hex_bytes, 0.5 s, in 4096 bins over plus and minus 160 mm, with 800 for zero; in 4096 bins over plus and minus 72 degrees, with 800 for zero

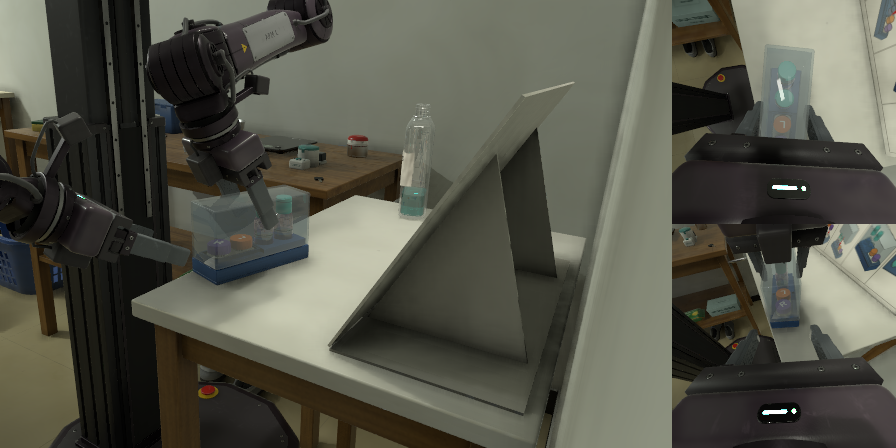R -198 228 584, 61 47 64, 72 0 -69, 74. L -101 213 682, 32 89 32, 71 0 -70, 57. Base. Camera 289, 2 31 95, 100 -5 0

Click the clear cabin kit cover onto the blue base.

8047FC80280080080052F7BE7FA88880080080090E800800800
